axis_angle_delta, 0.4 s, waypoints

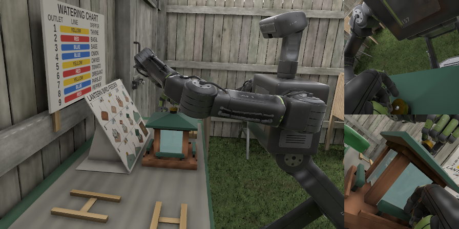R 409 -111 868, 23 53 -81, 33 74 58, 24, tips 16 20 107, 16 74 107, 6 43 74, -10 41 66, -21 39 60. L 419 -7 1019, -2 -1 -100, 88 48 -3, 29, tips 15 -16 107, 16 -77 108, 6 -44 69, -10 -40 61, -22 -40 55. Base. Camera 415 971 1271, 1 -97 -26, -100 -2 4

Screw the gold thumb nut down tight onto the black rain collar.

right position: -0.2 -0.2 -1.0; rotation: -0.70 0.69 0.18 1.4; gripper: 2.0; thumb: 0.0 0.0 0.0; index: 0.1 -0.8 0.0; middle: 0.0 0.0 0.0; little: 0.0 0.0 0.0
left position: 0.0 0.1 0.6; rotation: 0.30 -0.95 0.00 1.1; gripper: 3.0; thumb: 0.1 0.0 0.0; index: -0.1 -0.1 0.0; middle: 0.0 0.1 0.5; ring: 0.0 0.0 0.5; little: 0.0 0.0 0.2
base: 0.0 0.0 0.0
